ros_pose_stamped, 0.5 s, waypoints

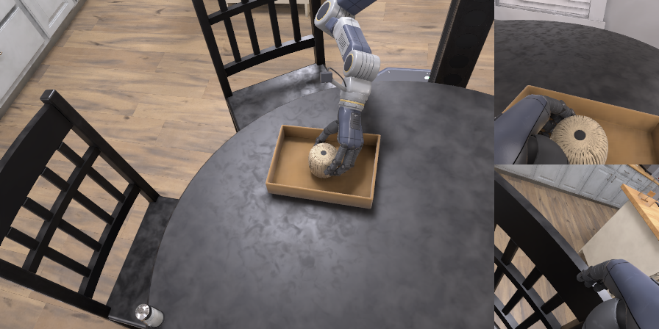R 430 22 261, 3 6 -100, 76 -65 -2, 96, tips 15 -12 123, 21 106 124, 4 106 125, -13 107 122, -28 104 102. L 244 669 53, 55 35 -76, 53 -85 0, 65, tips 16 -11 125, 21 -90 126, 4 -92 125, -13 -86 122, -27 -87 110. Camera 141 1207 894, 29 -48 -83, -95 -26 -18
right_pose: {position: {x: 0.4303, y: 0.0225, z: 0.2613}, orientation: {x: -0.909, y: -0.415, z: -0.024, w: 0.021}}
right_gripper: {position: 0.0960}
right_thumb: {thumb_x: 0.0149, thumb_y: -0.0120, thumb_z: 0.1231}
right_index: {index_x: 0.0211, index_y: 0.1056, index_z: 0.1242}
right_middle: {middle_x: 0.0039, middle_y: 0.1063, middle_z: 0.1253}
right_ring: {ring_x: -0.0126, ring_y: 0.1067, ring_z: 0.1216}
right_little: {little_x: -0.0281, little_y: 0.1044, little_z: 0.1022}
left_pose: {position: {x: 0.2436, y: 0.6690, z: 0.0527}, orientation: {x: -0.902, y: -0.257, z: -0.334, w: 0.098}}
left_gripper: {position: 0.0650}
left_thumb: {thumb_x: 0.0159, thumb_y: -0.0109, thumb_z: 0.1246}
left_index: {index_x: 0.0209, index_y: -0.0902, index_z: 0.1256}
left_middle: {middle_x: 0.0038, middle_y: -0.0916, middle_z: 0.1254}
left_ring: {ring_x: -0.0127, ring_y: -0.0864, ring_z: 0.1216}
left_little: {little_x: -0.0275, little_y: -0.0867, little_z: 0.1096}

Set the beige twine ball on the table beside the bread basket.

right_pose: {position: {x: 0.4302, y: 0.0224, z: 0.2614}, orientation: {x: -0.909, y: -0.415, z: -0.024, w: 0.021}}
left_pose: {position: {x: 0.2431, y: 0.6868, z: 0.1233}, orientation: {x: -0.902, y: -0.257, z: -0.334, w: 0.098}}
left_gripper: {position: 0.0500}
left_thumb: {thumb_x: 0.0184, thumb_y: -0.0498, thumb_z: 0.1148}
left_index: {index_x: 0.0202, index_y: -0.0653, index_z: 0.1238}
left_middle: {middle_x: 0.0038, middle_y: -0.0749, middle_z: 0.1234}
left_ring: {ring_x: -0.0124, ring_y: -0.0818, ring_z: 0.1214}
left_little: {little_x: -0.0275, little_y: -0.0867, little_z: 0.1097}
